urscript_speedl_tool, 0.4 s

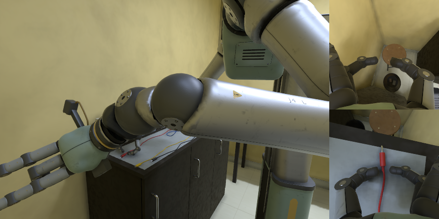R -196 402 839, -34 80 -49, -91 -15 38, 19, tips 0 -19 129, 23 103 129, 0 18 131, -23 103 129. L -221 198 322, -78 59 19, 38 21 90, 22, tips 0 21 129, 23 -100 132, 0 -19 131, -23 -100 132. Base. Camera 1270, 0 20 98, 100 -1 0

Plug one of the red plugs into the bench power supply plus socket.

speedl(in_tool([-0.004, -0.001, 0.006, 0.00, 0.00, 0.00]), a=5) # right
rq_move(225) # right
set_thumb([0.000, 0.006, 0.001]) # right
set_index([0.000, 0.000, 0.000]) # right
set_middle([0.000, -0.009, 0.000]) # right
set_ring([0.000, 0.000, 0.000]) # right
speedl(in_tool([0.000, 0.000, 0.000, 0.00, 0.00, 0.00]), a=5) # left
rq_move(211) # left
set_thumb([0.000, 0.000, 0.000]) # left
set_index([0.000, 0.000, 0.000]) # left
set_middle([0.000, 0.000, 0.000]) # left
set_ring([0.000, 0.000, 0.000]) # left
set_base([0.000, 0.000, 0.000])
